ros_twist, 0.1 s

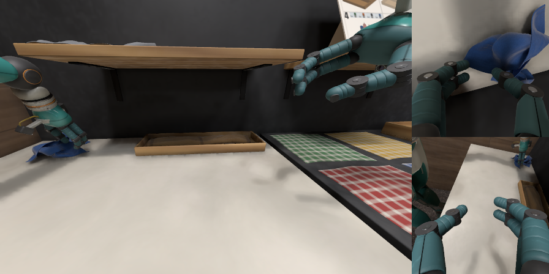R 398 -190 243, -3 85 -53, 97 14 18, 42, tips 0 -30 146, 12 29 146, -12 29 146. L 684 425 52, 39 12 -91, 21 95 21, 35, tips 0 27 145, 12 -25 146, -12 -25 147. Base. Head -5 22. Camera 201 -8 249, 92 -8 -38, -9 -100 0

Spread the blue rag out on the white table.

right_twist: {linear: {x: 0.000, y: 0.000, z: 0.000}, angular: {x: 0.00, y: 0.00, z: 0.00}}
right_gripper: {position: 0.043}
right_thumb: {thumb_x: 0.000, thumb_y: 0.000, thumb_z: 0.000}
right_index: {index_x: 0.000, index_y: 0.000, index_z: 0.000}
right_middle: {middle_x: 0.000, middle_y: 0.000, middle_z: 0.000}
left_twist: {linear: {x: 0.000, y: 0.004, z: -0.003}, angular: {x: -0.28, y: -0.05, z: 0.59}}
left_gripper: {position: 0.036}
left_thumb: {thumb_x: 0.000, thumb_y: 0.000, thumb_z: 0.000}
left_index: {index_x: 0.000, index_y: 0.000, index_z: 0.000}
left_middle: {middle_x: 0.000, middle_y: 0.000, middle_z: 0.000}
cmd_vel: {linear: {x: 0.000, y: 0.000}, angular: {z: 0.00}}
head: {pan: 0.00, tilt: 0.00}
